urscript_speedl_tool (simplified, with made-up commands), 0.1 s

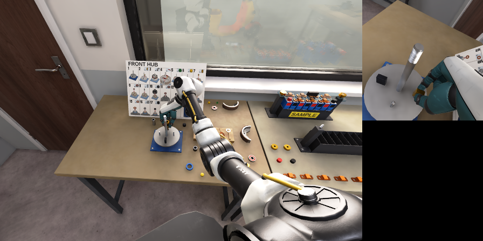R -62 578 512, -3 97 -24, -99 0 12, 0, tips 15 38 124, 16 57 125, 6 45 63, -10 43 55, -22 42 51. Base. Head -27 46. Camera 653, 0 73 68, 100 0 0

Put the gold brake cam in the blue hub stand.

speedl(in_tool([-0.004, -0.001, 0.015, 0.00, 0.00, 0.00]), a=5)
rq_move(255)
set_thumb([0.000, 0.000, 0.000])
set_index([0.000, 0.000, 0.000])
set_middle([0.000, 0.000, 0.000])
set_ring([0.000, 0.000, 0.000])
set_little([0.000, 0.000, 0.000])
set_base([0.000, 0.000, 0.00])
set_head([0.00, 0.00])
